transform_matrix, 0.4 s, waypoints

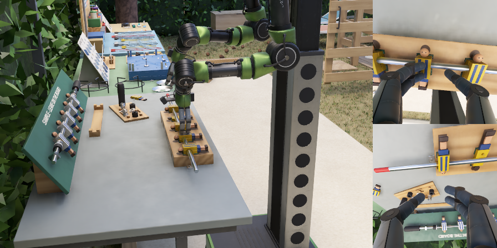R 376 -218 996, 38 0 -93, 0 100 0, 38, tips 0 -28 146, 12 27 147, -12 27 146. L 363 132 903, 1 2 -100, 0 -100 -2, 37, tips 0 28 145, 12 -26 146, -12 -27 145. Base. Camera 567 1732 1514, -12 -93 -35, -99 14 -3
right matrix: -0.926 0.001 0.378 0.376 -0.001 1.000 -0.005 -0.218 -0.378 -0.005 -0.926 0.996; gripper: 0.038; thumb: 0.000 -0.028 0.146; index: 0.012 0.027 0.147; middle: -0.012 0.027 0.146
left matrix: 1.000 0.004 0.007 0.363 0.004 -1.000 0.021 0.132 0.007 -0.021 -1.000 0.903; gripper: 0.037; thumb: 0.000 0.028 0.145; index: 0.012 -0.026 0.146; middle: -0.012 -0.027 0.145
base: 0.000 0.000 0.000

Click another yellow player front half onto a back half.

right matrix: -0.737 0.538 0.410 0.399 0.573 0.818 -0.043 -0.266 -0.359 0.203 -0.911 0.975; gripper: 0.045; thumb: 0.000 -0.032 0.146; index: 0.012 0.031 0.147; middle: -0.012 0.031 0.146
left matrix: 1.000 -0.001 0.005 0.398 -0.001 -1.000 0.001 0.118 0.005 -0.001 -1.000 0.957; gripper: 0.038; index: 0.012 -0.028 0.147; middle: -0.012 -0.027 0.147
